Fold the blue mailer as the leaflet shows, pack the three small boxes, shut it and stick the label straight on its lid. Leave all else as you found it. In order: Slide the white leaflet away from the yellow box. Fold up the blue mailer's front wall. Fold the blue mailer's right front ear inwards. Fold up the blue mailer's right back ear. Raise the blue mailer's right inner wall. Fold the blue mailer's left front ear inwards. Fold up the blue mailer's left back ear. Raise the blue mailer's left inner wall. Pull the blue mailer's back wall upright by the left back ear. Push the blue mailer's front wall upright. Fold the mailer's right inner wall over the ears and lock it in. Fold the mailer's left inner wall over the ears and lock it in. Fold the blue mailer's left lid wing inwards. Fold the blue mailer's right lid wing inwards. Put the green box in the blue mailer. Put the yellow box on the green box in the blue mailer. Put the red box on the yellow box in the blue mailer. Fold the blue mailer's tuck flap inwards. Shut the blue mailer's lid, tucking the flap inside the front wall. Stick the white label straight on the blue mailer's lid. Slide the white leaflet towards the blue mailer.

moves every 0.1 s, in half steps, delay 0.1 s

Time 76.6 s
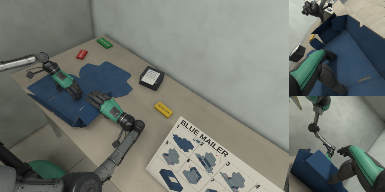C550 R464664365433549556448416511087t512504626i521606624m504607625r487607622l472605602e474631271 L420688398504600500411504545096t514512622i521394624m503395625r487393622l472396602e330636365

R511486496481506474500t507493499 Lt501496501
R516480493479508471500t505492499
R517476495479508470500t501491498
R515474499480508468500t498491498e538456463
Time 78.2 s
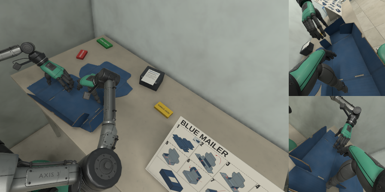C550 R453661379496600505415494553096t515488623i521606624m504607625r487607622l472605602e484615285 L410672399507600499404507527096t515512623i521394624m503393626r487393622l472396602e313636362

R471570521494500497500 L455476489499468496500
R472576517498500498500 L458482484499468496500
R475584513 L458492477499466496500
R477578514 L460496474498464498500
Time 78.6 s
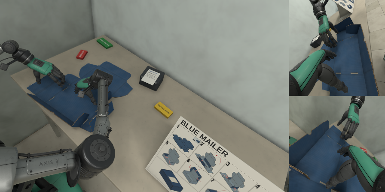C550 R448673383498600501415498553096t515488623i521606624m504607625r487607622l472605602e480618290 L402668397510599500401510508096t515512623i521394624m504393625r487393622l472396602e304635357

R484554507 L461502472500464498500
L461504470500462500500
R500502500 L461504468500462500500e460504431
L461504468500462498500
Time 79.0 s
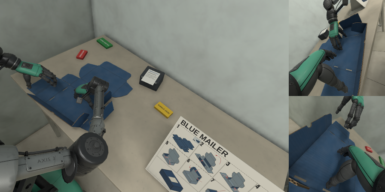C550 R444684385499600501415498553096t515488623i521606624m504607625r487607622l472605602e475622292 L393668391512599503403512478096t515512623i521394624m504393625r487393622l472396602e290635343

L463504468500464498500
L463504470500464498500
L463504470500464500500
L463504470500464500500
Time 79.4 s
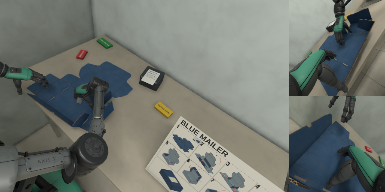C550 R444684385499600501415498553096t515488623i521606624m504607625r487607622l472605602e475622292 L386669386513599506411514457096t515512623i521394624m504393625r487393622l472396602e286636331

L475502481502476500500
L489502492
hold
hold
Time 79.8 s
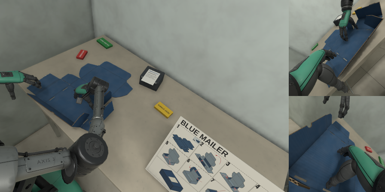C550 R444684384499600501415498553096t515488623i521606624m504607625r487607622l472605602e475622292 L380669382512599509420515442096t515512623i521394624m504393625r487393622l472396602e285635319

hold
hold
R498496498
R497494495
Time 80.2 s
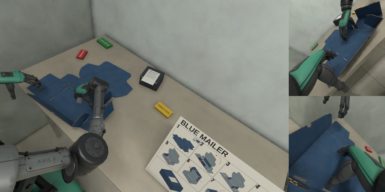C550 R445684385499600501415498553096t515488623i521606624m504607625r487607622l472605602e475622292 L380669382512599509420514442096t515512623i521394624m504393625r487393622l472396602e285635319

hold
hold
hold
hold
Li499500500m500513500r500505501
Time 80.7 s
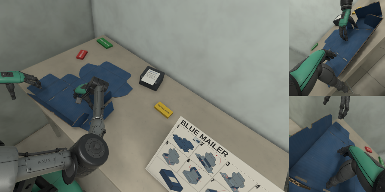C550 R444684384499600501415498553096t515488623i521606624m504607625r487607622l472605602e476621292 L380669382511599509420514442096t515512623i521394624m504393625r487393622l472396602e285635319

Li497500500m500539491r500528499l501515506
Li495501500m501556468r501560477l505546502
Li495501500m502544454r502557452l507562477
Lm502521462r505530449l506545454
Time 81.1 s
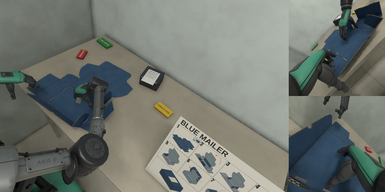C550 R444684384499600501415498553096t515488623i521606624m504607625r487607622l472605602e476621292 L380669382511599509420514442074t515512623i516394624m505452593r489454597l475445602e285635319

Li499500500l504516459
Lm500501494r500500490l501500482
Ll500498495
Lr500500499l500499497
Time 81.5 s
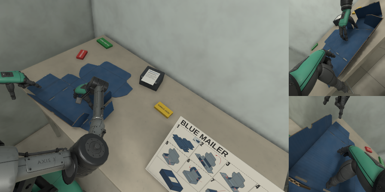C550 R444684384499600501415498553096t515488623i521606624m504607625r487607622l472605602e476621292 L380669382511599509420514442072t515512623i515394624m506457574r490460567l478461560e285635319

Ll501500498
Ll501500499
hold
R498500500 Lt500497501i500509502
R498506500 L500498502500498500500t500492501i500515502
R498510500 L497498504t500489501i500516496
R500514502 Lt500488500i500512491
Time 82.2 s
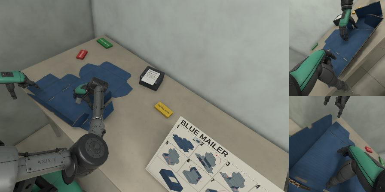C550 R444684384499600501415498553096t515488623i521606624m504607625r487607622l472605602e476622292 L380669382511599509420514442059t516506624i515407625m506457574r490460566l479461560e285636319

R500514502 Lt500490497i501511484
R500514502 Lt500490491i501509487
R500512502 Lt500488483i500503492
R500512502 Lt500490486i500502498
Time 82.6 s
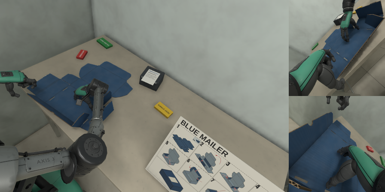C550 R444688384499600501415498553096t515488623i521606624m504607625r487607622l472605602e474623292 L380669383511599509420514442034t516489615i516422608m506457574r490460566l479461560e285636319

R500512502 Lt499497499i500504499r500500499l500500499
R500514500 Lt500493503i502510498m500500497r500500497l500500498
R500516500 Lt500499499i500501500m501500500r500500499l500501500
R500514500498498500500 Lt501493494i501504499m500500499r500500499l500500499
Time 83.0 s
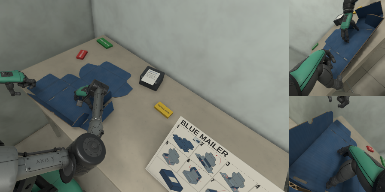C550 R444689385498600502415497553096t515488623i521606624m505606625r487607622l472605602e474623293 L380669382511599509420514442024t516482612i517429606m506456573r490460564l479461559e285635319

R500514500 Lt500502495i499495501m500500502r500500502l500500501
Rm499501500 L502502502
R500514498t499501500 Lm500500501
Rm498501501 Lt500501500
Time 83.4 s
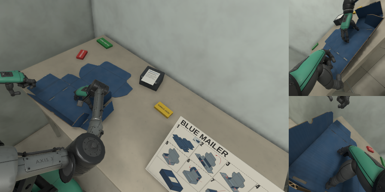C550 R444689385497600502415497553096t516487623i521606624m505605625r487607622l472605602e473623293 L380669382511599509420514442026t516482607i516425607m506457574r490460566l478461560e285635319

hold
Rt498502501m498502501
L501500504
Rm498502501
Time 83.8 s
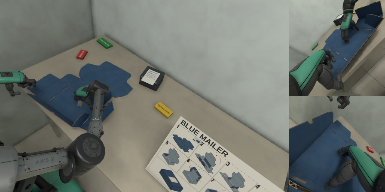C550 R444689385497600502415496552096t515487623i521606624m504605625r487607622l472605602e473623293 L380669382511599509420514442027t516482607i516424607m506457574r490460566l478461560e285636319

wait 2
Rt498502501m498503501
hold
R500516498 L505518507498498500500
R500520500m498503500 L511544514498494500500
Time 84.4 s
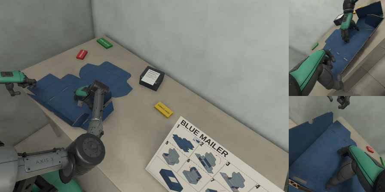C550 R444689385497600503415496552096t515488623i521606624m504606626r487607622l472605602e473623293 L380670383512599509420514441027t516482607i516424607m506457574r490460566l478461560e285636319

R500524500 L519562520500492500500
R500526498t499502501 L520566522500492500500
R500526498 L519558528
Rm498504500 L513544537500500500500
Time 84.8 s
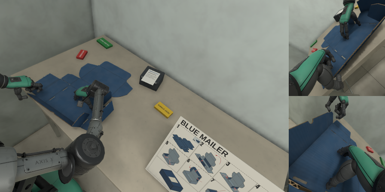C550 R444689385497600503415496552096t515487623i521606624m504606625r487607622l472605602e473624293 L383681386511599508423514438027t516482607i516424607m506457574r490460566l478461560e290639318

Rt499503501 L516524546500512500500
L523508549500524500500
R500526498t499504501 L532498547500532500500
L537494542500536500500
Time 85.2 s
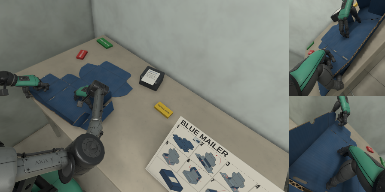C550 R444689385497600503415496552096t515487623i521606624m504606625r487607622l472605602e473624293 L388685394512599508417514446027t516483607i516424607m506457574r490460566l478461560e292640328

L537494532500540500500
Rm500504501 L536494523500540500500
Rt499504501 L536496513500540500500
L538496505498540500500
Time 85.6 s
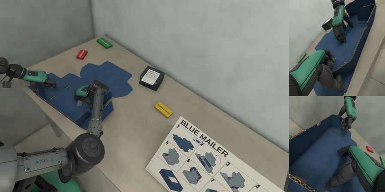C550 R444689385498600503415496553096t515488623i521606624m503607625r487607622l472605602e473624293 L396684399513599504404514474028t516483607i516424607m506457574r490460566l478461560e296636348

L537496499498540500500t499500499
Rm500503501 L538494493498540498500
Rm501503501 L540494485498540500500
L538494481496540499500
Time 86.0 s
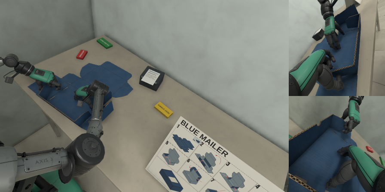C550 R444689385497600503415496553096t516488623i521606624m503607625r487607622l472605602e473624293 L403682397514599500401514502027t516483606i516424607m506457574r490460566l478461560e302636356

Rt498504501 L538496475494540501500
Rt498505501 L535498468489540502500
L532500461487538504500
Rm501503500 L530502453487534504500t501499499
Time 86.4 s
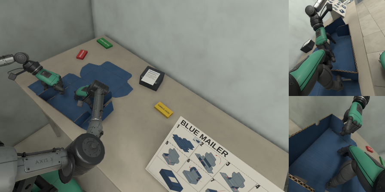C550 R444689385497600503415496553096t516488623i521606624m504607625r487607622l472605602e473624293 L409682391512599492404514526028t515483607i516424607m506456574r490460566l478461560e309636360

Rt498506501 L522506449487530504500
Rt498507501 L515510444487526506500
L508512447489520506500
L502514449491512504500
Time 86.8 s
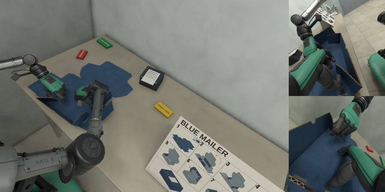C550 R444689385498600503415497553096t516488623i521606624m504608625r487607622l472605602e473623293 L413683380506598482411514544027t516482606i516424607m506456574r490460566l478461560e316637362

Rt497505501 L499512465493506503500
Rt497503500
Rm501500501 L500498500t501501500
Rt497504500 L499492504500500500500
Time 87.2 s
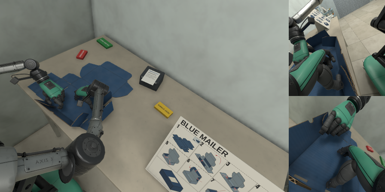C550 R444689385498600503415497553096t516488622i521606624m504608625r487607622l472605602e473623293 L413684373504598479413514547027t516482606i516424607m506456574r490460566l478461560e317638361

L497474507502500498500
Rm501500501 L492452511507500497500
L490434510509500494500
L488428510509500494500
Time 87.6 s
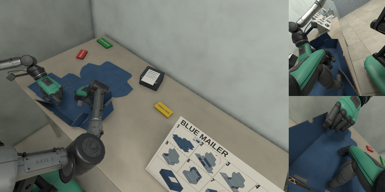C550 R444689385498600503415497553096t516488622i521606624m504608625r487607622l472605602e473623293 L411675374506598483413514548027t516483606i516424607m506456574r490460566l478461560e314636362

Rm501499502 L492446509
Rt496505501 L497474507502500498500
hold
Rm501499502
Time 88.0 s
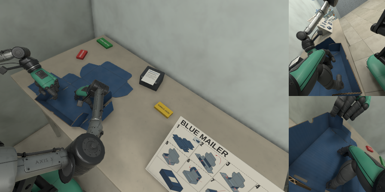C550 R444689385498600503415496553096t516487622i521606624m504607625r487607622l472605602e473624293 L410668375508599486413514548027t516483606i516424607m506456574r490460566l478461560e311634363

Rm501499501
hold
hold
Rm501499501 L501502504
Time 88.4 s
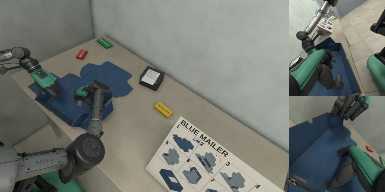C550 R444689385498600503416496553096t515487622i521606624m504607625r487607622l472605602e473624293 L410668375508599486414514548027t516483606i516424607m506456574r490460566l478461560e311634363

L503502505
hold
L501502504
hold
Rt496505501m501498502
hold
